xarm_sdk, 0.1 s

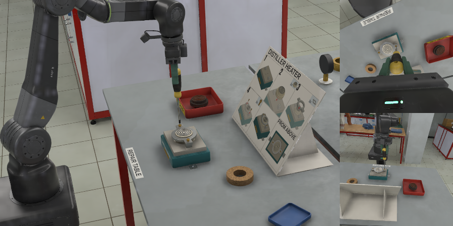R 560 130 257, 1 1 -100, 28 96 1, 31. Base. Camera 162 -1527 1007, 19 87 -46, 96 -25 -7
arm.set_servo_cartesian([560.4, 130.4, 257.3, 179.5, 0.4, 163.8])
arm.set_gripper_position(239)
base.move(0.0, 0.0, 0.0)

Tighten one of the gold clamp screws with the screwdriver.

arm.set_servo_cartesian([560.2, 128.3, 257.6, 179.5, 0.3, 192.3])
arm.set_gripper_position(0)
base.move(0.0, 0.1, 0.0)
